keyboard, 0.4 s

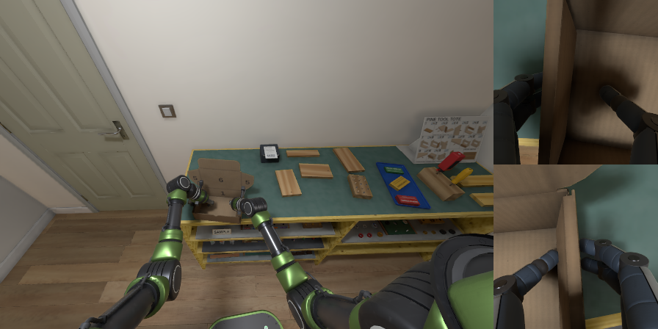R -24 813 520, 6 82 57, 99 0 -10, 20, tips 0 -26 145, 12 10 146, -12 12 143. L -237 816 517, -9 96 26, 99 12 -8, 55, tips 0 36 146, 12 -35 146, -12 -36 147. Base. Camera 840, 0 71 71, 100 0 0

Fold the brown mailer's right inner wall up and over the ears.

R> r3 w1 x20 thumb 0 5 -2 index 0 -5 -3 middle 0 -4 -2 L> a1 w1 x1 thumb 0 -1 -1
